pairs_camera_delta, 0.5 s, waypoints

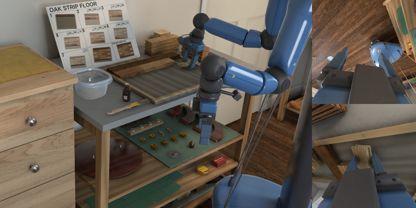R 158 -201 2164, -21 79 58, 63 56 -54, 45. L 151 90 1416, -7 89 45, 7 -45 89, 94. Base. Camera 1626, 7 -89 -45

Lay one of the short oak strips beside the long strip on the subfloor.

R: position x=+1 y=+4 z=+2 rotation rx=-0.4 ry=+0.1 rz=-0.3 grip=+33 | L: position x=-1 y=+0 z=+1 rotation rx=+0.0 ry=+0.0 rz=+0.0 | base forward=+0 left=+0 turn_left=+0.0
